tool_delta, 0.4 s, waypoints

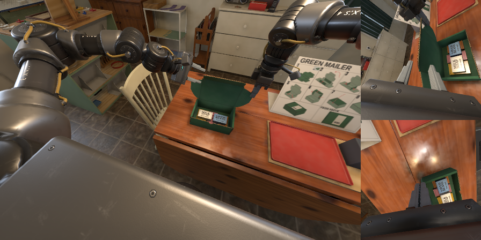R 338 385 421, 1 100 -2, -46 -1 -89, 2. L 85 317 465, 84 49 23, -30 78 -55, 40. Base. Head 20 55. Camera 1317, 0 81 58, 100 0 0

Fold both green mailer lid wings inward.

R500501500500499500498 L468483454455494565500 B500500500
